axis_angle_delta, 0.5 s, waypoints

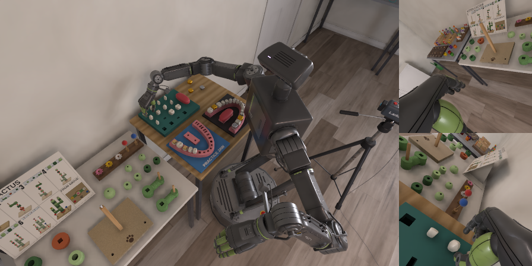R 599 -330 80, 0 1 -100, 79 62 1, 23, tips 15 20 124, 15 74 126, 6 44 74, -10 40 66, -22 39 60. L 334 486 327, 0 0 -100, -100 0 0, 96, tips 15 12 123, 21 -106 124, 4 -106 125, -13 -107 122, -28 -104 102. Base. Camera 487 647 1124, -12 -59 -80, -98 18 1

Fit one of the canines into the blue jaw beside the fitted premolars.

right position: -0.3 0.1 -3.4; rotation: -0.87 0.44 -0.24 0.1; gripper: 1.5; thumb: 0.1 0.3 0.0; index: 0.1 -0.6 0.0; middle: 0.0 0.0 0.1; ring: 0.0 0.0 0.0; little: 0.1 0.0 0.0
left position: 0.0 0.0 0.0
base: 0.0 0.0 0.0
